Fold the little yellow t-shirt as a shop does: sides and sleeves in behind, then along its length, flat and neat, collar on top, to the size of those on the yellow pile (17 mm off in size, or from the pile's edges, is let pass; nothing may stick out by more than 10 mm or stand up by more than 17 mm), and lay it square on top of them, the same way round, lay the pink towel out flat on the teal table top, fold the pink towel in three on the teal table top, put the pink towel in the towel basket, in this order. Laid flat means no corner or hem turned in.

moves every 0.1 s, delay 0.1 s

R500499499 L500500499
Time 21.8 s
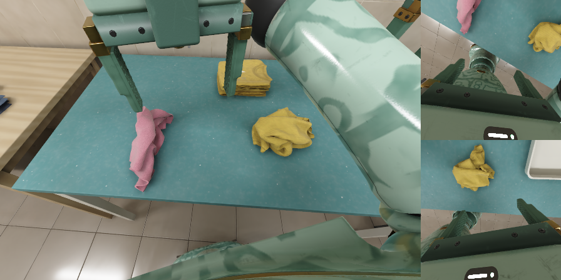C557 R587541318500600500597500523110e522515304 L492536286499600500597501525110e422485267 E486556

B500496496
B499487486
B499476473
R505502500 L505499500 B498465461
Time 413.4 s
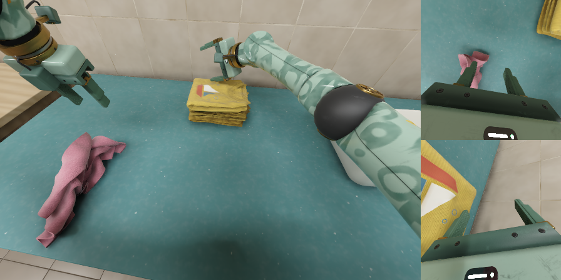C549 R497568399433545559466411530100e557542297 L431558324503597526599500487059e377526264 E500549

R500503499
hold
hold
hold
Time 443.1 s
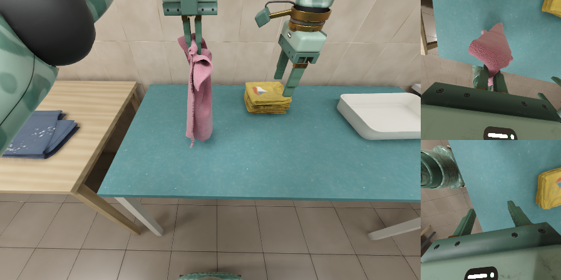C549 R547557341500600501499499600071e592498284 L490542355500600500600500502011e458508293 E500549

hold
hold
hold
hold
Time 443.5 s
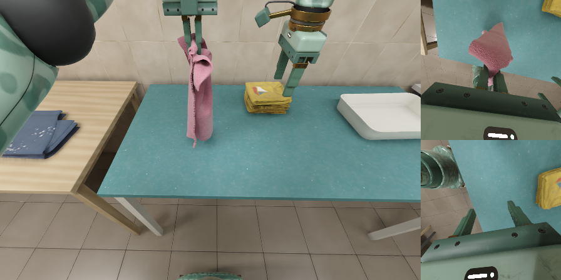C549 R547557341500600501499499600071e592498284 L490542355500600500600500502011e458508293 E500549

hold
hold
hold
hold
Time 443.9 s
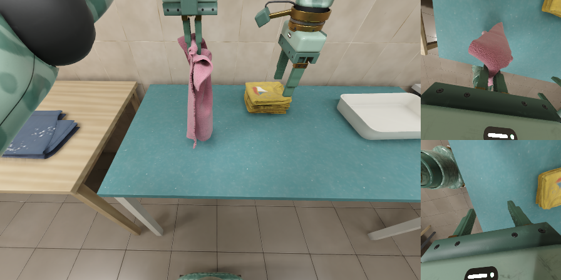C549 R547557341500600501499499600071e592498284 L490542355500600500600500502011e458508293 E500549

hold
hold
hold
hold
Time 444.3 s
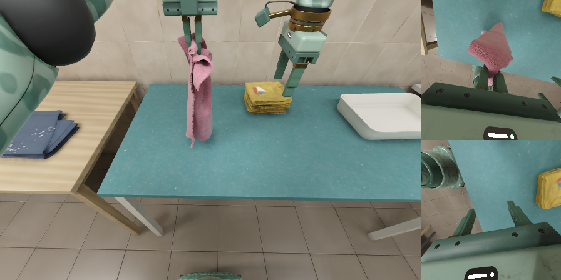C549 R547557341500600501499499600071e592498284 L490542355500600500600500502011e458508293 E500549

hold
hold
hold
hold
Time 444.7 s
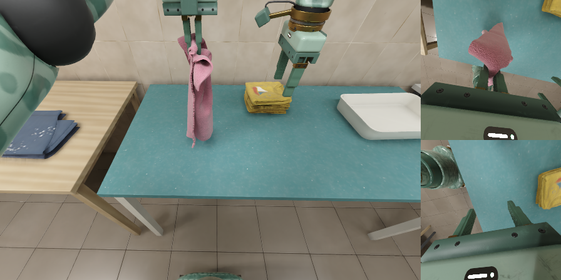C549 R547557341500600501499499600071e592498284 L490542355500600500600500502011e458508293 E500549

hold
hold
hold
hold
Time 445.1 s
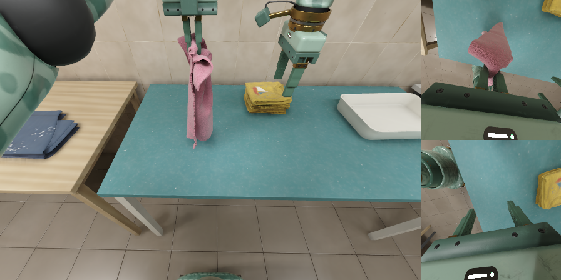C549 R547557341500600501499499600071e592498284 L490542355500600500600500502011e458508293 E500549

R499500499501501502497
R497501500503503505493
R496502500506505507500
R496503500507506509496
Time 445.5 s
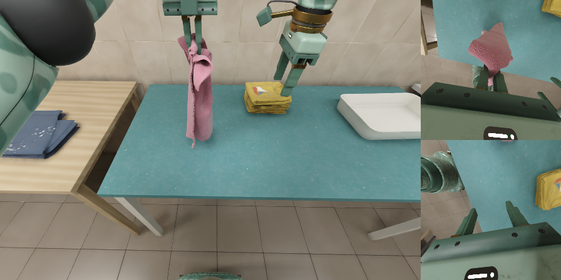C549 R546557341496600504502496600064e594499283 L490542355500600500600500502011e458508293 E500549

R494502499508507511500
R493503499509508512496
R492503500510509513500
R491503500510509513496
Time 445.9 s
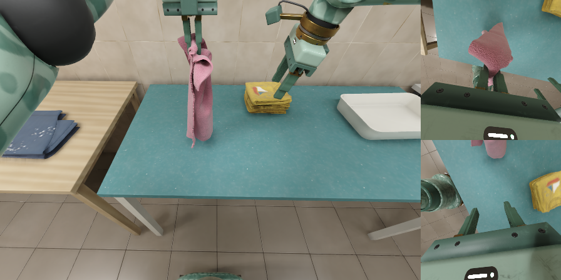C549 R544559341481597518515485598056e603502280 L490542355500600500600500502011e458508293 E500549

R491502500510509513500
R491501500510509514500
R490501499510508514500
R490501499510508513496
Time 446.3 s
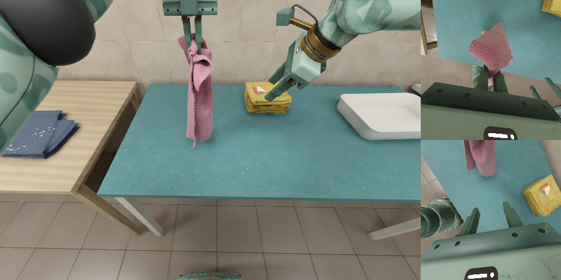C549 R540560341466587535532475591052e611506275 L490542355500600500600500502011e458508293 E500549

R490501499509508512500
R489500498509508512500
R488499497509508512500e506502494
R486499496509508512497e505505497
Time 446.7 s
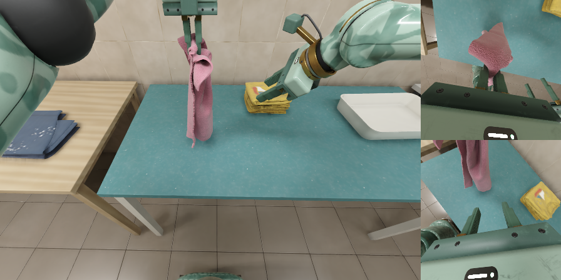C549 R535561341457574551548471583048e617510271 L490542355500600500600500502011e458508293 E500549

R485499495509508512500
R484500494510508512500
R484500494510508512500
R484499495509508512500
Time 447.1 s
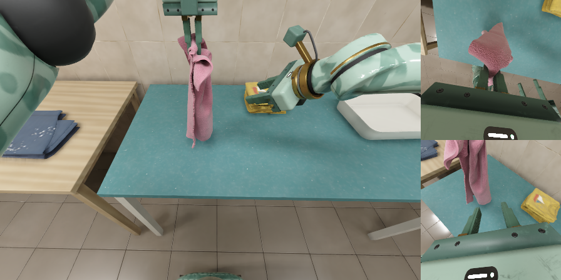C549 R528561339452558566562470572045e618514272 L490542355500600500600500502011e458508293 E500549

R483499495509508512500
R482499495509508512497
R483498495509508512500
R483498495509507511500
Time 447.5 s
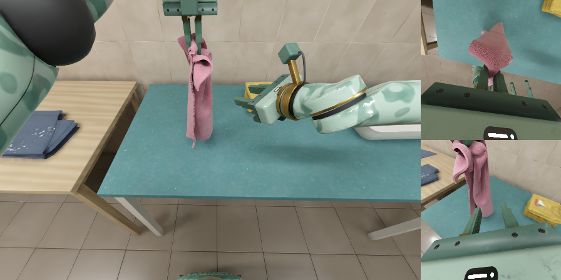C549 R521560337452540578576473560042e617524277 L490542355500600500600500502011e458508293 E500549

R482498495509507510500
R481498495509508511500e477524521
R480498496509508512500
R478497496509507512500
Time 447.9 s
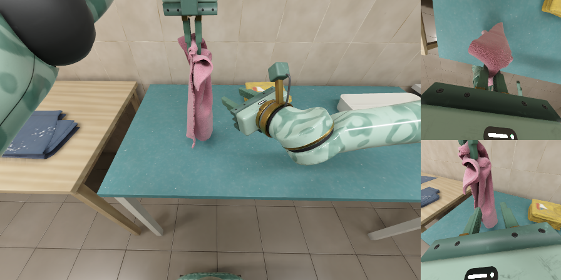C549 R513559335456522587586480548042e610535285 L490542355500600500600500502011e458508293 E500549

R478497495509508511500
R478496495509508511497
R479497495508507511500e465530512
R480497496508507509500
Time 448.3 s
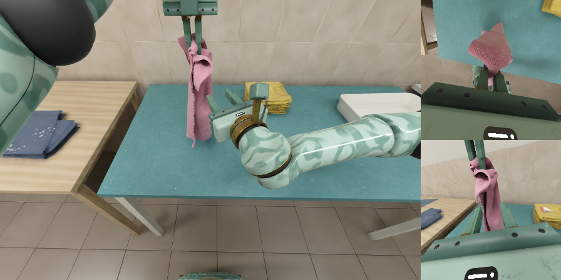C549 R504558333464503593593490536039e596549292 L490542355500600500600500502011e458508293 E500549

R482497496507506508500
R485497496506505507500
R489497497504504505500
R492498498503503504500
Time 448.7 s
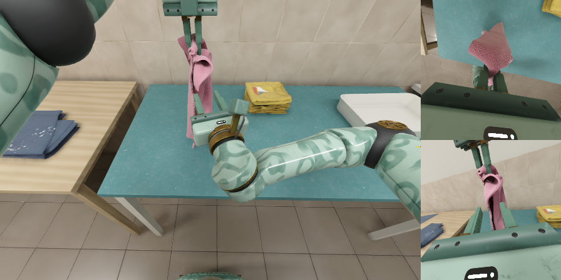C549 R497557332473491596596498527039e583560295 L490542356500600500600500502011e458508294 E500549

R496499498
hold
hold
hold
hold
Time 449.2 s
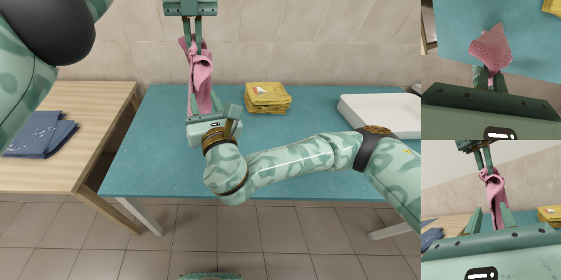C549 R495556331475488596597500525039e579563295 L490542356500600500600500502011e458508294 E500549

hold
R499500500
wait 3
R499499503501500500500
R497498507e499493503
